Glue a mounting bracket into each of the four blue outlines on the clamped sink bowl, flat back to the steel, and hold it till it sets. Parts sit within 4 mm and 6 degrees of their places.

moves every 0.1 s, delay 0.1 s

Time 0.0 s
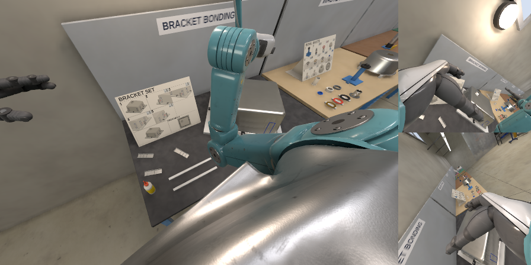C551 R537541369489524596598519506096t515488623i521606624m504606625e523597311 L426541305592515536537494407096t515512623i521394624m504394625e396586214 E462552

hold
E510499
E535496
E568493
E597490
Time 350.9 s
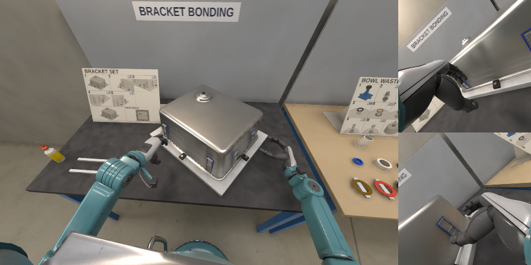C547 R581626346425512565566498575069t515505624i521589625m504589626e587610227 L463621334511592538477539411061t515491625i521415626m504415626e417610235 E510548

R527471474500500500500
R521474479501501501500e525487475
R516481485502501502500e515491483
R509490492e505497491
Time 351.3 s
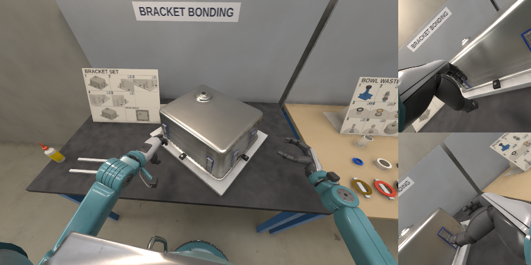C547 R591616337426511566566498575070t515504624i521589625m504589626e598604217 L463621334511592538477539411061t515491625i521415626m504415626e417610235 E510548

R503496498501501501500
R500499500
hold
hold
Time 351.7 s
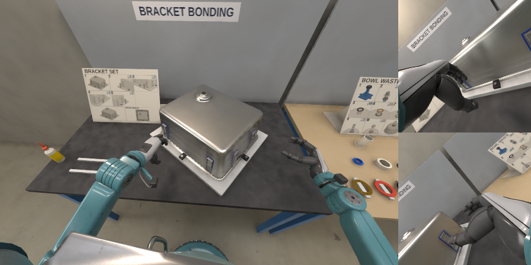C547 R591615336426509567567498574070t515504624i521589625m504589626e598604216 L463621334511592538477539411061t515491625i521415626m504415626e417610235 E510548

hold
hold
hold
hold
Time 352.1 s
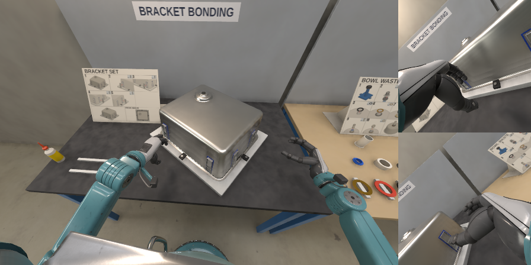C547 R591615336426509567567498574070t515504624i521589625m504589626e598604216 L463621334511592538477539411061t515491625i521415626m504415626e417610235 E510548

hold
hold
hold
hold
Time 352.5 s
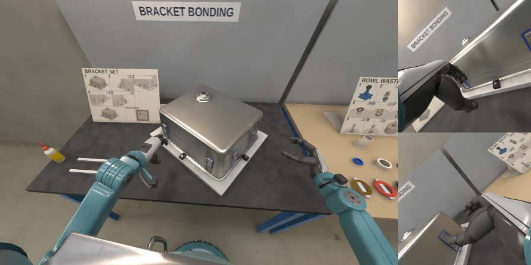C547 R591615336426509567567498574070t515504624i521589625m504589626e598604216 L463621334511592538477539411061t515491625i521415626m504415626e417610235 E510548

done
